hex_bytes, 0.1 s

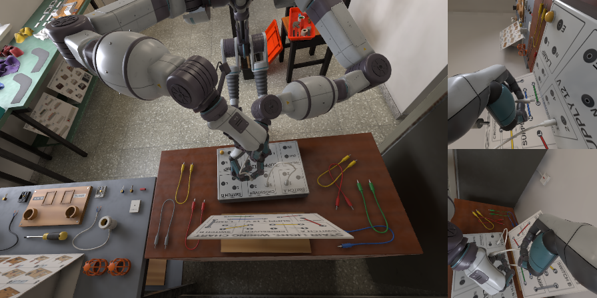R -8 513 274, 0 100 0, 78 0 -62, 0, tips 24 49 134, 28 65 136, 9 56 78. L -15 678 252, 21 53 -82, 95 8 29, 0, tips 22 -42 133, 28 -67 135, 9 -54 80. Base. Camera 799, -14 86 49, 99 16 0

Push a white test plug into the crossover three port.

7EB82086E800800800FFF8008008008008008008008008008468058398337E27C2FF58008008008008008008007F37EE800800800
